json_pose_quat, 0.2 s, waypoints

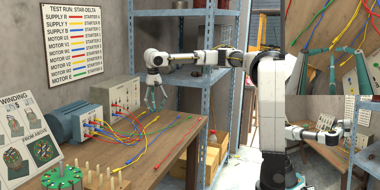R 594 -422 57, -2 -10 -99, 100 4 -2, 27, tips 0 -20 199, 17 10 199, -17 10 200. Base. Camera 74 900 533, 40 -88 -27, -91 -41 -1
{"arm": {"position": [0.594, -0.422, 0.057], "rotation": [0.030, 0.693, 0.720, -0.042], "gripper": 0.027, "thumb": [0.000, -0.020, 0.199], "index": [0.017, 0.010, 0.199], "middle": [-0.017, 0.010, 0.200]}, "base": [0.000, 0.000, 0.000]}

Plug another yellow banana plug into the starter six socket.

{"arm": {"position": [0.594, -0.423, 0.043], "rotation": [0.030, 0.694, 0.718, -0.040], "gripper": 0.020, "thumb": [0.000, -0.016, 0.200], "index": [0.014, 0.008, 0.200], "middle": [-0.013, 0.008, 0.200]}}
